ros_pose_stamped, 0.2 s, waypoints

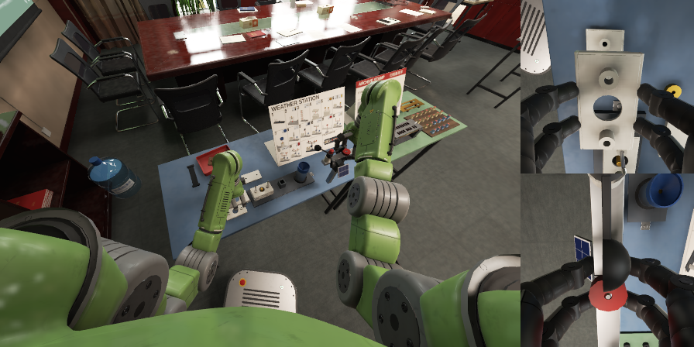R 595 -287 273, -1 0 -100, 86 51 -1, 16, tips 19 -15 145, 18 17 145, -18 17 145, -18 -16 145. L 430 145 117, 0 0 -100, 86 51 0, 51, tips 18 34 146, 18 -33 146, -18 -33 146, -18 34 146. Base. Camera 105 7 808, 56 6 -83, 10 -99 0
right_pose: {position: {x: 0.5953, y: -0.2867, z: 0.2734}, orientation: {x: -0.497, y: -0.868, z: 0.003, w: 0.003}}
right_gripper: {position: 0.0163}
right_thumb: {thumb_x: 0.0190, thumb_y: -0.0152, thumb_z: 0.1452}
right_index: {index_x: 0.0184, index_y: 0.0172, index_z: 0.1452}
right_middle: {middle_x: -0.0184, middle_y: 0.0167, middle_z: 0.1452}
right_ring: {ring_x: -0.0184, ring_y: -0.0157, ring_z: 0.1452}
left_pose: {position: {x: 0.4298, y: 0.1452, z: 0.1174}, orientation: {x: 0.497, y: 0.868, z: 0.002, w: 0.001}}
left_gripper: {position: 0.0514}
left_thumb: {thumb_x: 0.0184, thumb_y: 0.0340, thumb_z: 0.1461}
left_index: {index_x: 0.0184, index_y: -0.0334, index_z: 0.1461}
left_middle: {middle_x: -0.0184, middle_y: -0.0334, middle_z: 0.1460}
left_ring: {ring_x: -0.0184, ring_y: 0.0340, ring_z: 0.1462}
base: {forward: 0.0000, left: 0.0000, turn_left: 0.000}

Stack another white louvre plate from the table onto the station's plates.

right_pose: {position: {x: 0.5956, y: -0.2871, z: 0.2745}, orientation: {x: -0.497, y: -0.868, z: 0.003, w: 0.003}}
right_gripper: {position: 0.0017}
right_thumb: {thumb_x: 0.0189, thumb_y: 0.0236, thumb_z: 0.1184}
right_index: {index_x: 0.0174, index_y: -0.0360, index_z: 0.0992}
right_middle: {middle_x: -0.0194, middle_y: -0.0352, middle_z: 0.1032}
right_ring: {ring_x: -0.0194, ring_y: 0.0354, ring_z: 0.1011}
left_pose: {position: {x: 0.4559, y: 0.1152, z: 0.1457}, orientation: {x: 0.502, y: 0.865, z: 0.002, w: -0.001}}
left_gripper: {position: 0.0364}
left_thumb: {thumb_x: 0.0184, thumb_y: 0.0194, thumb_z: 0.1423}
left_index: {index_x: 0.0184, index_y: -0.0111, index_z: 0.1402}
left_middle: {middle_x: -0.0184, middle_y: -0.0104, middle_z: 0.1402}
left_ring: {ring_x: -0.0184, ring_y: 0.0108, ring_z: 0.1403}
base: {forward: -0.0001, left: 0.0000, turn_left: 0.000}
